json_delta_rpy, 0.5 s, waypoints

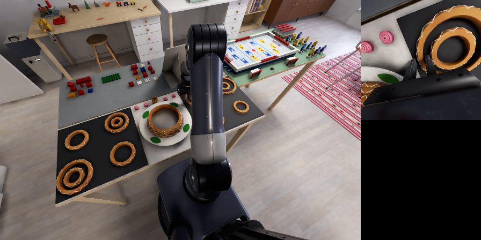R 530 -147 28, -1 1 -100, 0 -100 -1, 24. Base. Camera 5 125 694, 50 -22 -84, -40 -92 0

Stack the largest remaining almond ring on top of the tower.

{"arm": {"position": {"x": 0.3, "y": -0.2, "z": -5.7}, "grip": 0.19}, "base": {"forward": 0.1, "left": 0.1, "turn_left": 0.0}}
